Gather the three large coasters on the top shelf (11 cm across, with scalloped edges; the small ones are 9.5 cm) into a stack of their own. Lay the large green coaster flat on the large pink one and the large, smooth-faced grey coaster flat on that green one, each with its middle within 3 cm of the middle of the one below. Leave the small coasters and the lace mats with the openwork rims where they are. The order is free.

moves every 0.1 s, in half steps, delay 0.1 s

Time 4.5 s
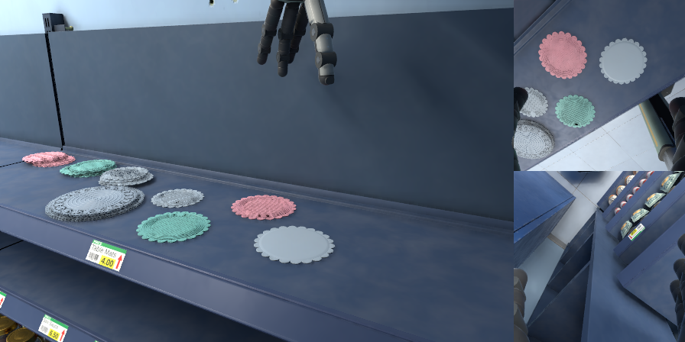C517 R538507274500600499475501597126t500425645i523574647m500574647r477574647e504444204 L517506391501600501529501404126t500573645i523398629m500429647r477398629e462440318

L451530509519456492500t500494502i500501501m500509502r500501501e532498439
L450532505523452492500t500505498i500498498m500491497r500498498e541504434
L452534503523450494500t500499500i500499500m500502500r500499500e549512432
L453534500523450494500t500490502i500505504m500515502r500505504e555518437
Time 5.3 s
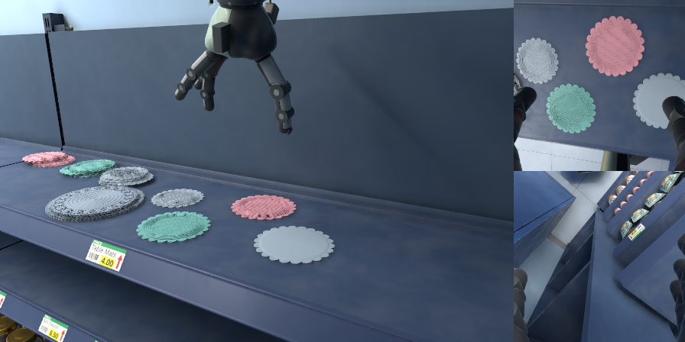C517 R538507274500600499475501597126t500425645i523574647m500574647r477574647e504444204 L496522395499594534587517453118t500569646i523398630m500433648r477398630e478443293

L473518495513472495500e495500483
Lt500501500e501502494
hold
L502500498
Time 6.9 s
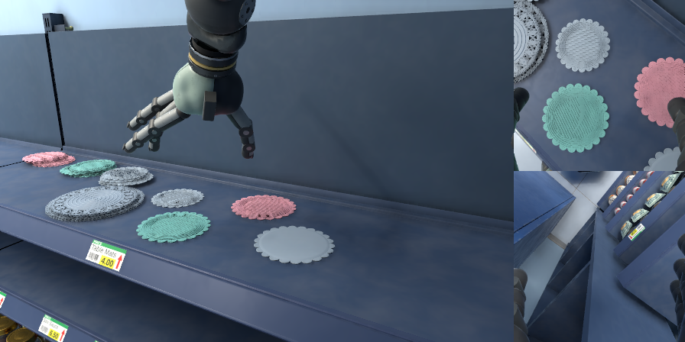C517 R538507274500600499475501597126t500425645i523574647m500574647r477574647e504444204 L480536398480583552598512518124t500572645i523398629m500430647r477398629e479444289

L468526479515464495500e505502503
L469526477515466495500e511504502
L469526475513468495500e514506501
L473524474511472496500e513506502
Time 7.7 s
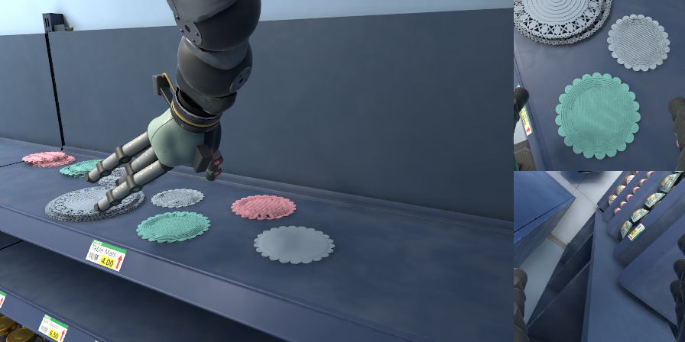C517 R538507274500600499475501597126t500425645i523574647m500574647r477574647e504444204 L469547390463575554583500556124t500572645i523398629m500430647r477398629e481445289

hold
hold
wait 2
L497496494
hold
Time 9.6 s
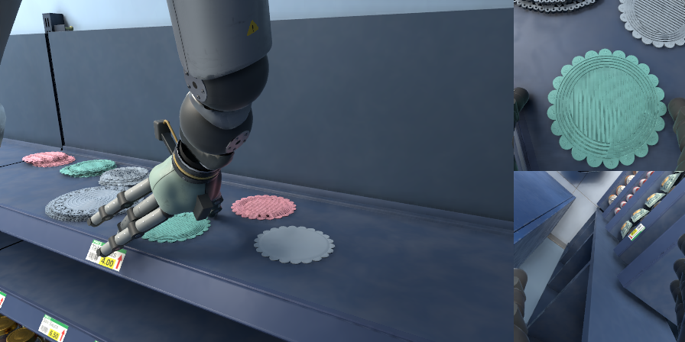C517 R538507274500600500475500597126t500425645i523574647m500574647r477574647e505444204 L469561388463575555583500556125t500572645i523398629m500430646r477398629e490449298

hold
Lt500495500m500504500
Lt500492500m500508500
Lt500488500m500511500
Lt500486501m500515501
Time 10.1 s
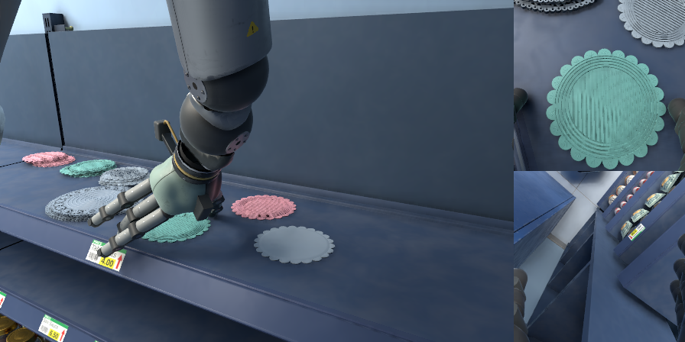C517 R538507274500600499475500597126t500425645i523574647m500574647r477574647e505444204 L469561388463575555583500556125t500572644i523398629m500429645r477398629e490449298

Lm500517502
Lt500488502m500517502
Lt500489501m500517502
Lm500517502
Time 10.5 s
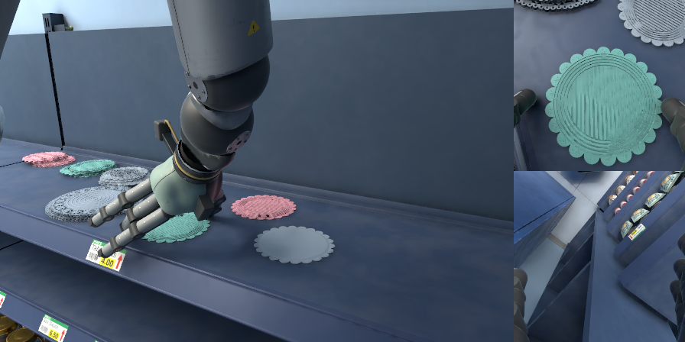C517 R538507274500600500475500597126t500425645i523574647m500574647r477574647e505444204 L469561388463575555583500556109t500565644i523398629m500438645r477398629e490449298

Lt500490501m500517502
Lt500490501
Lt500490501
Lt500489501m500508501
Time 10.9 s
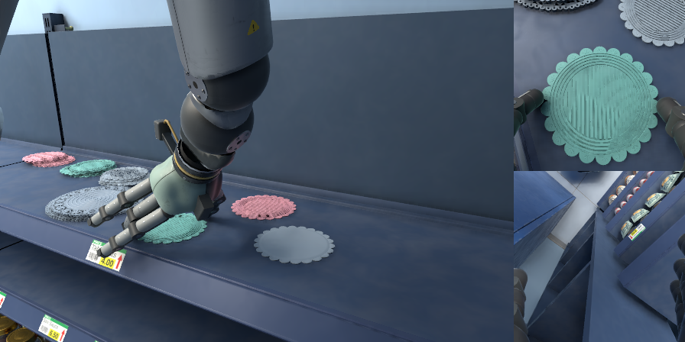C517 R538507274500600500475500597126t500425645i523574647m500574647r477574647e505444204 L469561387463575555583500556099t500560644i523398629m500443646r477398629e490449297

Lt500489501
L496510499t500488501
hold
Lt500489501
hold
Lt500497501i500500501m500510502r500500501
Lt500489501i500503503m500524501r500503503
Lt500479500i500506505m500537498r500506505
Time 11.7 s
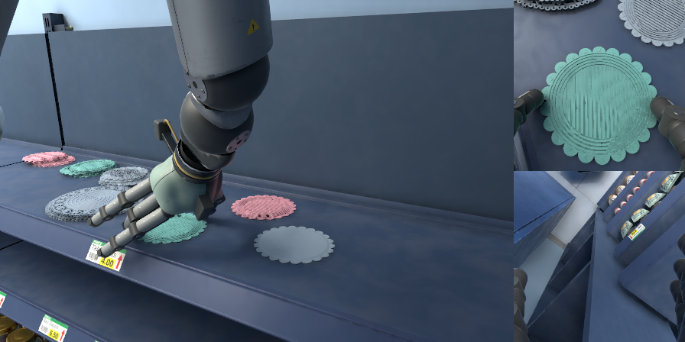C517 R538507274500600500475500597126t500425645i523574647m500574647r477574647e505444204 L469561387463575555583500556094t500555645i523397629m500444646r477397629e489449297

Lt500476500i500506505m500540496r500506505
L498508500t500476499i500506505m500535495r500506505
L500500502i500506505r500506505
L503488504498502500500i500507505m500535495r500507505
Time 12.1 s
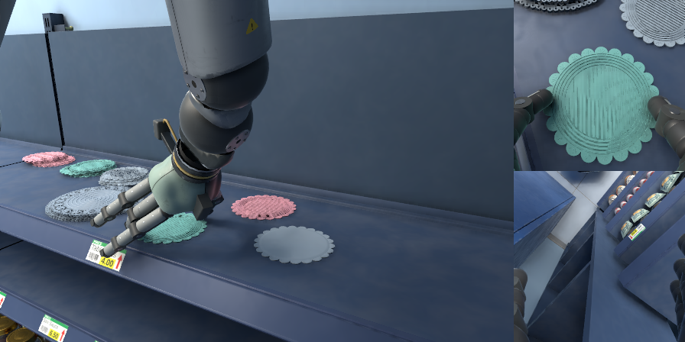C517 R538507274500600500475500597126t500425645i523574647m500574647r477574647e505444204 L469561387463575555583500556084t500553645i523404635m500451646r477404635e489449297

L509472506500508500500i500507505r500507505
L520460511500516500500i500507504r500507504
L531458515500524500500i500507504r500507504e472486483
L542464519500530500500e480490489
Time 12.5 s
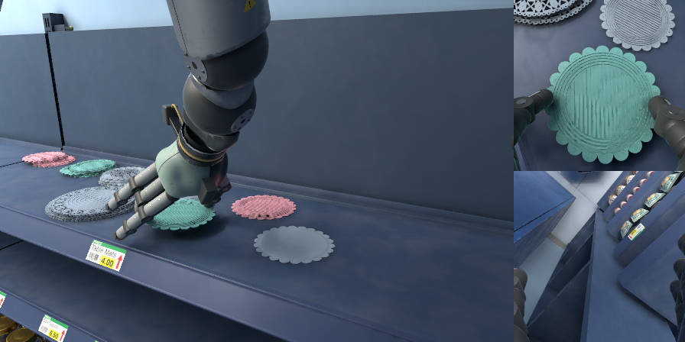C517 R538507274500600499475501597126t500425645i523574647m500574647r477574647e504444204 L473555390467575557587501549084t500553645i523412640m500452647r477412640e486447294

L547474524500534500500i500506503r500506503e502502487
L552482529502536500500e509506494
L552490529500536500500i500505502r500505502e500500510
L550494529500536498500i500504502r500504502e497498519
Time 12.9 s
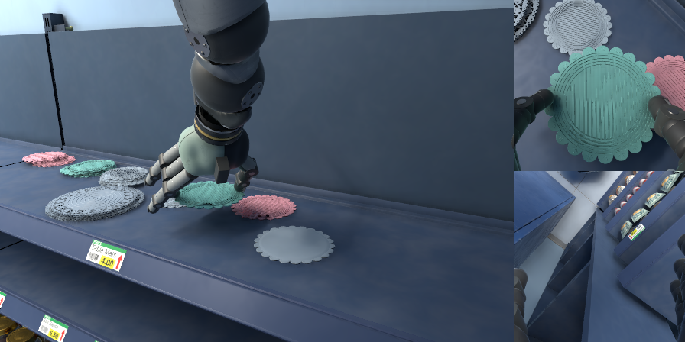C517 R538507274500600499475501597126t500425645i523574647m500574647r477574647e504444204 L482551395480575563596501529084t500553645i523418643m500452647r477418643e484447291

L548496528500536498500e513504516
L547500526500536500500e517506523
L547504524502534500500e514504530
L543510523502530498500e520510529
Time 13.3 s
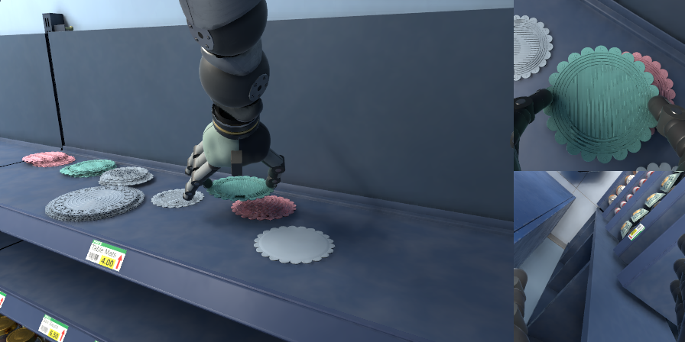C517 R538507274500600499475501597126t500425645i523574647m500574647r477574647e504444204 L495551402500576565600501499085t500554645i523422645m500451647r477422645e486447295

L534514518500524498500e523514528
L523522512500518500500e518512529
L513518506500512500500e511506524
hold
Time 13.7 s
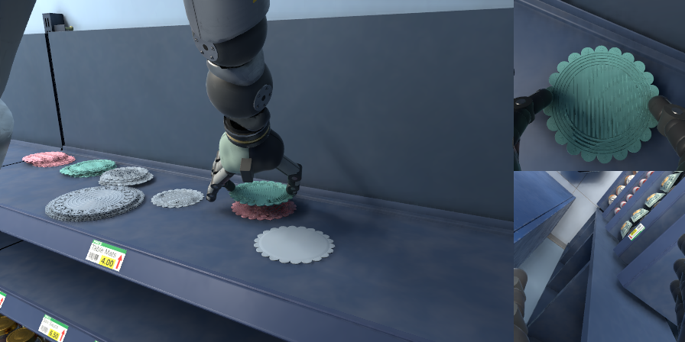C517 R538507274500600499475501597126t500425645i523574647m500574647r477574647e504444204 L502554406510576565599501483085t500554645i523422645m500451647r477422645e490449302

hold
hold
hold
L503512495
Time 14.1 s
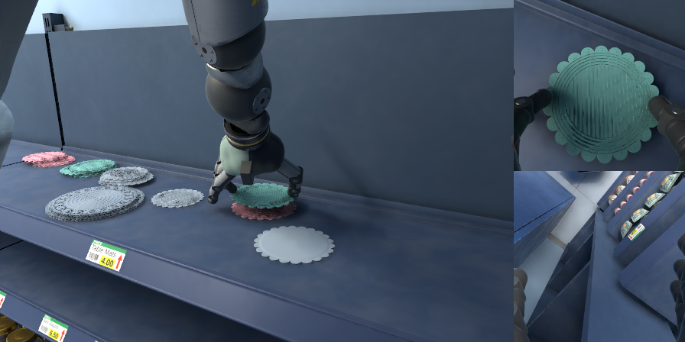C517 R538507274500600499475501597126t500425645i523574647m500574647r477574647e504444204 L503555406512576564598501481085t500554645i523422645m500451647r477422645e490449303

L509526492
L507524493
L501514496t500476498
Lt500482499i500494497m500526497r500496498
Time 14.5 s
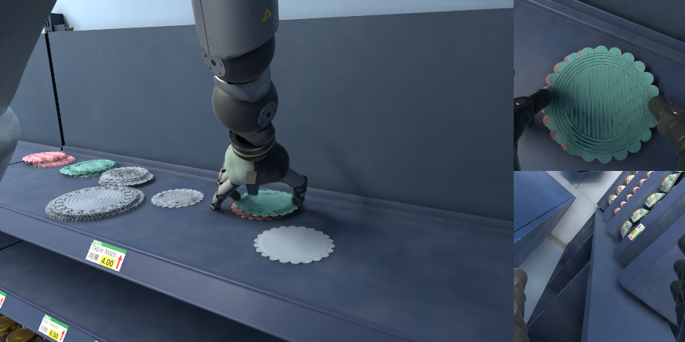C517 R538507274500600499475501597126t500425645i523574647m500574647r477574647e504444204 L505559406511575565598501481085t500554645i523422645m500451647r477419644e493451303

Lt500494500i500486492m500508500r500495497
L495504497t500506500i500477485m500492500r500487492
L493500497t500510500m500488500r500487492
L495492497t500511499i500488491m500486499r500489492
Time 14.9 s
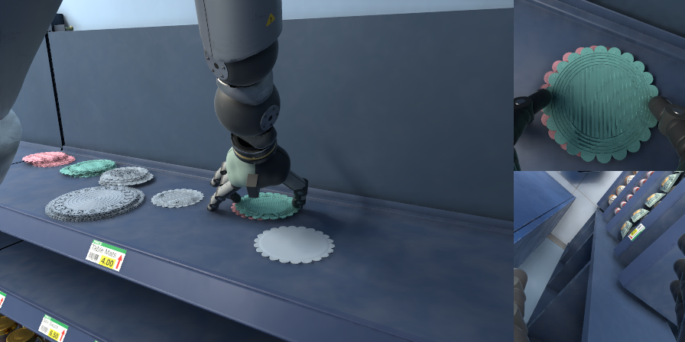C517 R538507274500600499475501597126t500425645i523574647m500574647r477574647e505444204 L504560406511576564598502481088t500555645i523405636m500449647r477411639e494452304

L497488496t500506499i500495496m500492499r500487489
L499490496m500498499r500492493
L499494496m500501500
hold
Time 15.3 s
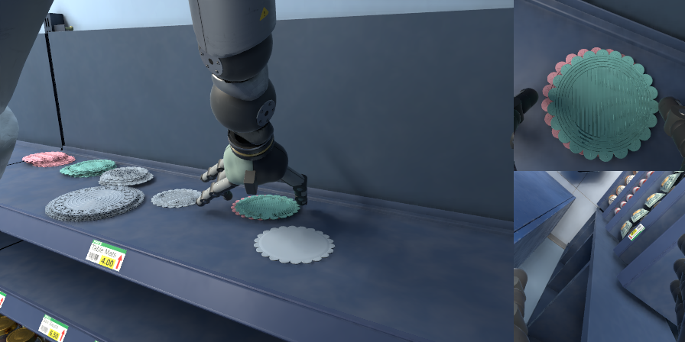C517 R538507274500600499475501597126t500425645i523574647m500574647r477574647e504444204 L504558406512576564598501481107t500563645i523397629m500438646r477399630e493451303

hold
L499482494500502500500t500501500m500499500
L500464488500506500500t500505500m500496500e474484482
L502458477498514500500t500508500m500492500
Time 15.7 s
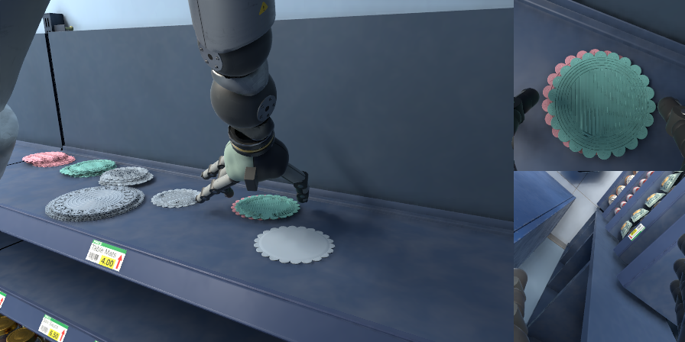C517 R538507275500600499475501597126t500425645i523574647m500574647r477574647e504444204 L504556405512576564598501480106t500563645i523397629m500439646r477398629e492450302

L502460467496522503500t500508500m500492500e470484469
L505466460495528505500e481492463
L508474456493532505500e474488470
L510480455492534503500e466484482
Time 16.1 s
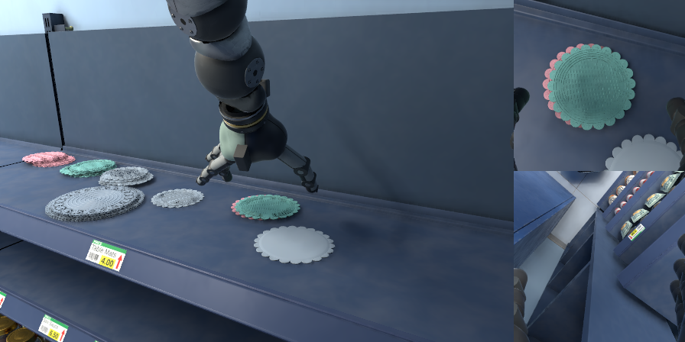C517 R538507274500600499475501597126t500425645i523574647m500574647r477574647e504444204 L506548398521578559593502464123t500571645i523397629m500430646r477397629e485447295

L508484454492534503500e474488482
L508488454492532503500e489496482
L508490456494532503500e488496488
L508496454492532503500e491496494
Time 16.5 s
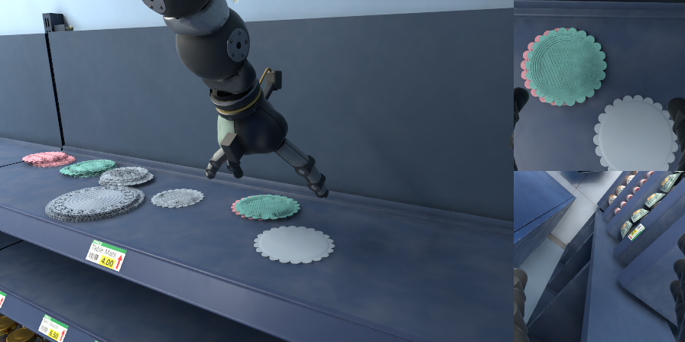C517 R538507274500600499475501597126t500425645i523574647m500574647r477574647e504444204 L508546388532582548581502442124t500571645i523397629m500430646r477397629e479444290

L508498454492532503500e497500496
L508500458494530503500e496498501
L507502462494530503500e491494506
L504504469494524503500e498498509
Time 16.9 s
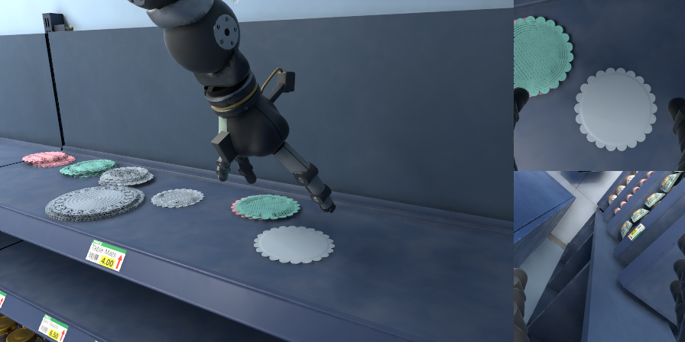C517 R538507274500600499475501597126t500425645i523574647m500574647r477574647e505444204 L511546379540584536565501424124t500571645i523397629m500430646r477397629e478444289

L503508473494518503500e505502507
Le507502505
hold
L499498496
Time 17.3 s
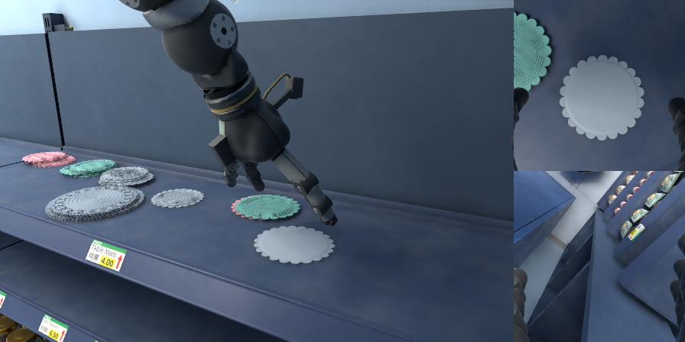C517 R538507274500600499475501597126t500425645i523574647m500574647r477574647e505444204 L511547375542586529557500418124t500571645i523397629m500430646r477397629e478444290

hold
L497502496
L498516498502502498500
L498534498
L498544498
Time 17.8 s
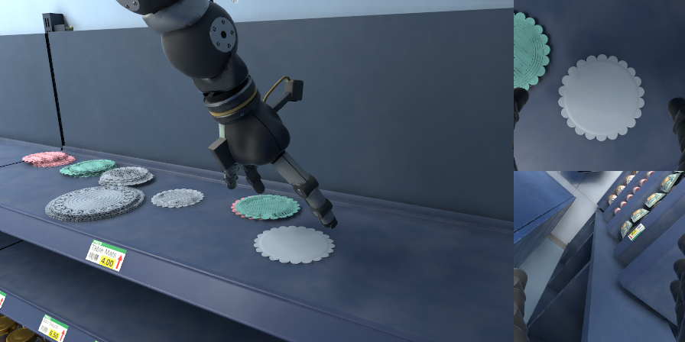C517 R538507274500600499475501597126t500425645i523574647m500574647r477574647e505444204 L511549375542586529556500417124t500571645i523397629m500430646r477397629e478444291

L496546499
L495536497502500498500
L497526496
L497520496
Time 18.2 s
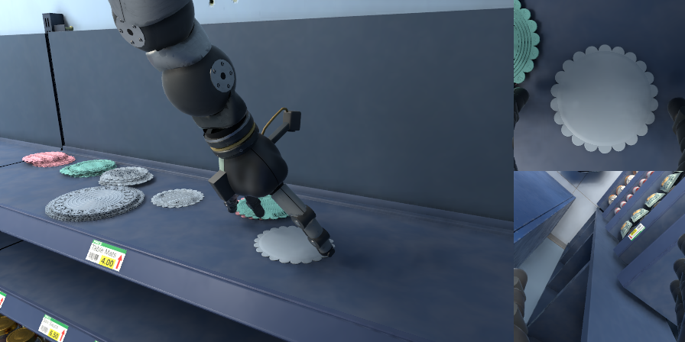C517 R538507274500600499475501597126t500425645i523574647m500574647r477574647e505444204 L511558375543585529556500417124t500571645i523397629m500430646r477397629e483445298

L497516496e509504515
L499510496e504502509
hold
hold
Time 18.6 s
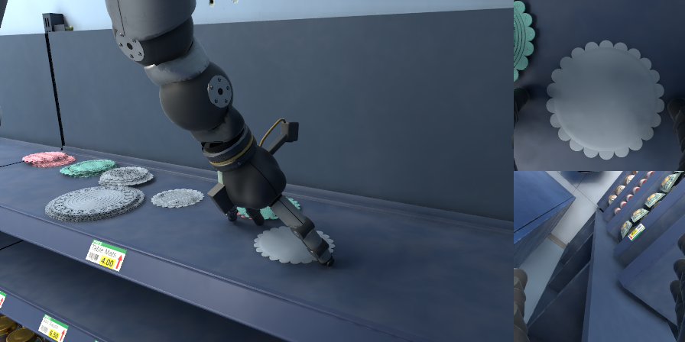C517 R538507274500600499475500597126t500425645i523574647m500574647r477574647e505444204 L511561375544585530556500417124t500572644i523397629m500430646r477397629e484446301

Lt500500501
Lt500496501m500503501
Lt500493501m500507501
Lt500490500m500510500
Lt500487501m500514501
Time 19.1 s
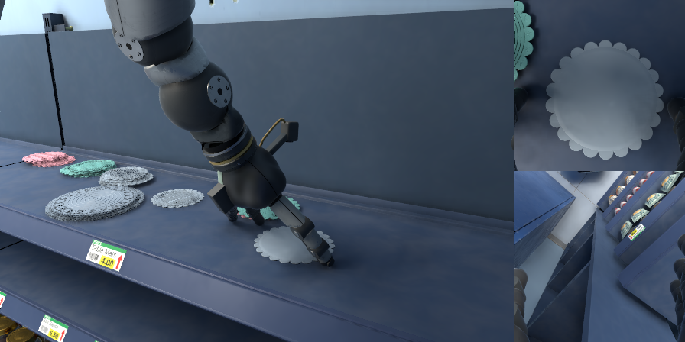C517 R538507274500600499475500597126t500425645i523574647m500574647r477574647e505444204 L511561375545585529556499417124t500571645i523397629m500429646r477397629e484446302

Lt500487501m500515501
Lt500487501m500516501
Lt500488501m500516501
Lt500489501m500516501
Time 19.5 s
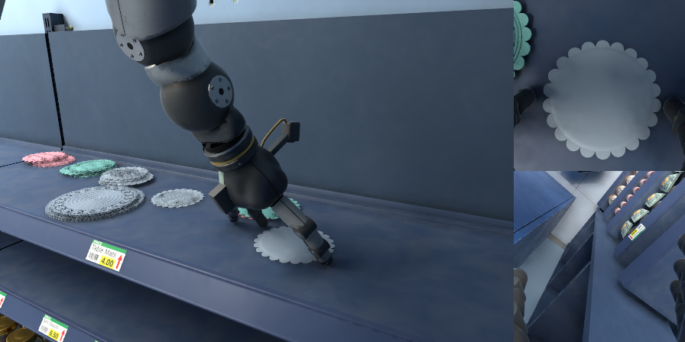C517 R538507274500600500475500597126t500425645i523574647m500574647r477574647e505444204 L512561374545585529556499417111t500567644i523397629m500437645r477397629e484446301

Lt500489502m500516502
Lt500489502m500509502
Lt500488501m500509501
Lt500488501m500508501
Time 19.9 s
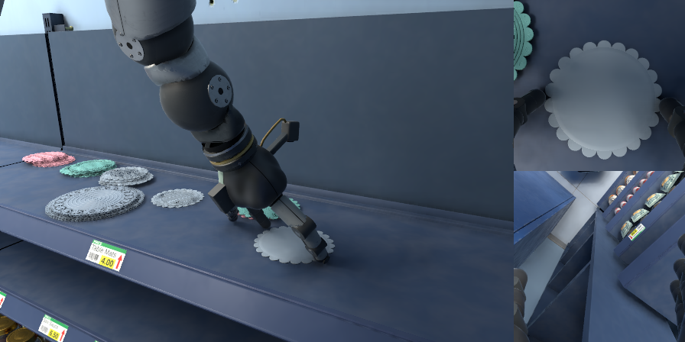C517 R538507274500600499475500597126t500425645i523574647m500574647r477574647e505444204 L511561375544584530556500417100t500563644i523397629m500445645r477397629e484446301

Lt500487501m500508501
Lt500487501
hold
Lt500488501
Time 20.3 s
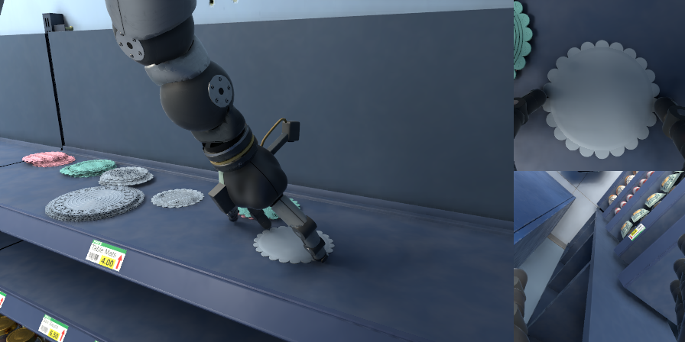C517 R538507274500600500475500597126t500425645i523574647m500574647r477574647e505444204 L511561375545584530556500417095t500558644i523397629m500445645r477397629e484446301

Lt500488501
hold
L496510501
Lt500496501m500509501r500500501
Lt500487501i500503502m500522500r500502502
Lt500478500i500506505m500535497r500506505
Lt500474499i500508507m500539495r500506505
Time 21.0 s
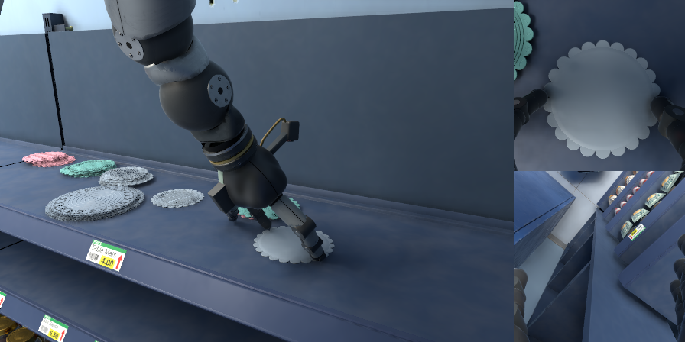C517 R538507274500600500475500597126t500425645i523574647m500574647r477574647e505444204 L511561375545584530556500417090t500555644i523398630m500448646r477397629e484446301

Lt500474499i500507505r500506505
Li500505503r500506505
Li500504503r500506505
Li500506504r500507505
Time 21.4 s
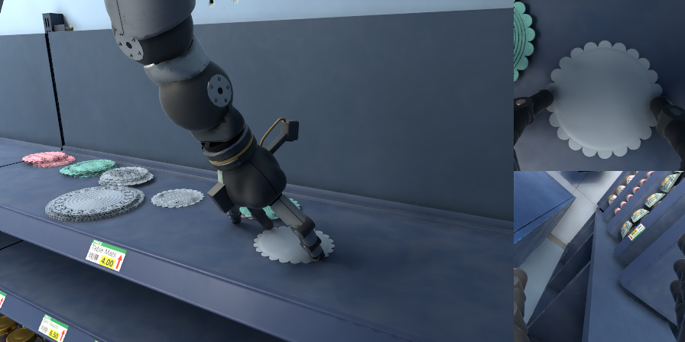C517 R538507274500600499475500597126t500425645i523574647m500574647r477574647e505444204 L511561375544584530556500417085t500555645i523409638m500452646r477404635e484446301

hold
L497508496i500503502r500507505
L498504498
L498494498i500501500
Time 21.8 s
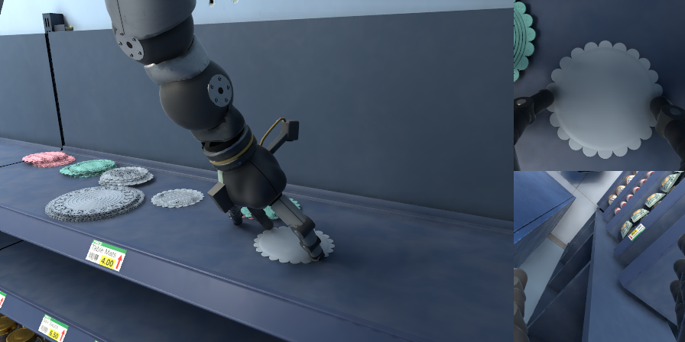C517 R538507274500600499475500597126t500425645i523574647m500574647r477574647e505444204 L511561375544584530556500417085t500555645i523413641m500452646r477406636e484446301

L496482503i500501500
L494464513500498500500
L489454528500496500500i500503502
L481454550500494500500i500504502m500535494e503500516
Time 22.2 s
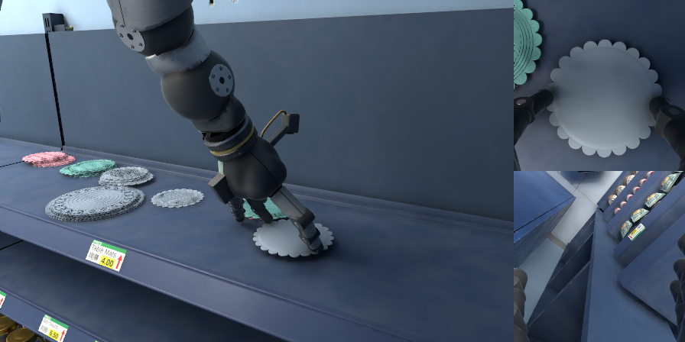C517 R538507274500600499475501597126t500425645i523574647m500574647r477574647e504444204 L511557377543585530557500418083t500553645i523415642m500453646r477411640e482445299

L478464567500494500500e509504539
L476478580500492500500e519510558
L475490584500492500500i500502501e524516567
L475502576502492500500
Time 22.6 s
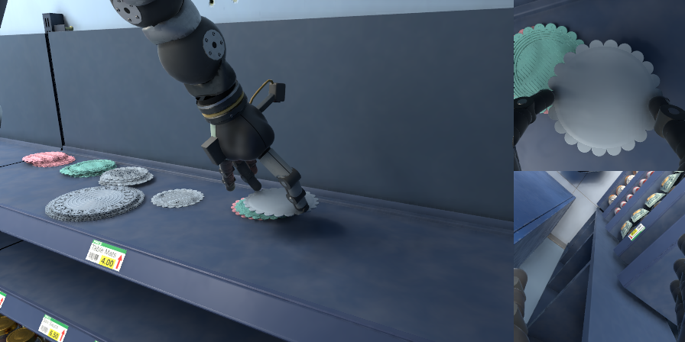C517 R538507274500600499475500597126t500425645i523574647m500574647r477574647e505444204 L507550391542585532561500420083t500554645i523419644m500452647r477412641e483446306

L479512561502494500500
L483518542502496500500
L488520523
L495512507502498500500
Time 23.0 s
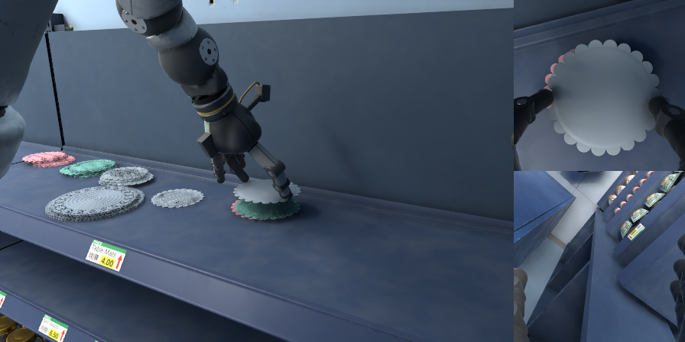C517 R538507275500600499475501597126t500425645i523574647m500574647r477574647e505444204 L503552405540585534564500423084t500554645i523420645m500452647r477412641e485449319

hold
hold
hold
L499512492
